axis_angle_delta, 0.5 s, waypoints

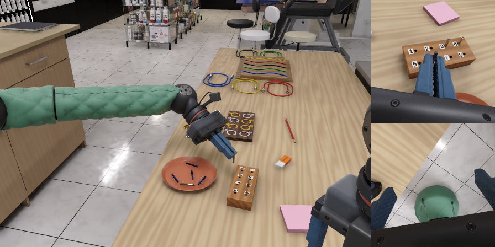R 820 -144 208, 0 0 -100, 0 -100 0, 110. L 1020 281 80, 15 -85 -50, -99 -17 0, 4. Camera 530 -210 547, 50 72 -48, 81 -58 -2

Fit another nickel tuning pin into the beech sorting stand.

right position: 0.0 0.0 0.0; rotation: 0.68 -0.73 -0.10 0.1
left position: 3.1 -3.1 -1.0; rotation: 0.01 0.58 0.81 0.2; gripper: 0.0
